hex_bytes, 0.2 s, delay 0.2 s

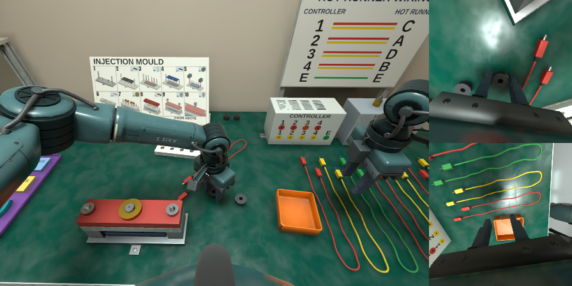R 323 385 287, 1 100 0, -1 0 -100, 40. L -3 512 339, -1 100 1, -70 -1 72, 36. Base. Head 0 43. Camera 527, 0 68 73, 100 0 0

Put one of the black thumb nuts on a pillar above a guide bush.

800800800800800800A287FE8027BD8007FF7E2FDB800800800800800
